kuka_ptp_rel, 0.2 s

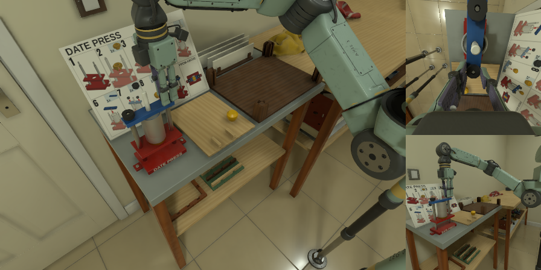R joints 27 122 -82 81 -59 101 160, 716 174 210, 0 -1 -100, 98 -19 0, 28. Torso joints 607. Base. Camera 331 482 575, 44 -51 -74, -78 -62 -4

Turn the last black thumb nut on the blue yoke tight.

PTP_REL {A1 0.47, A2 0.03, A3 0.31, A4 0.55, A5 0.04, A6 -0.49, A7 0.44}
GRIP(42.9)
